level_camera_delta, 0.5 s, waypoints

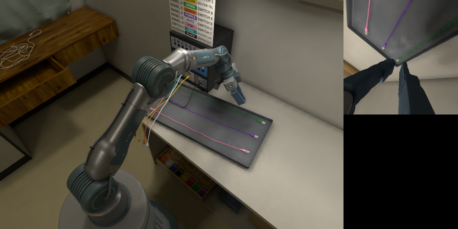R 262 789 718, 48 84 -26, 18 20 96, 16. Base. Camera 1681, -7 77 64, 100 9 0

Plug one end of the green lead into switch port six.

R600568455508541448500 B500500500
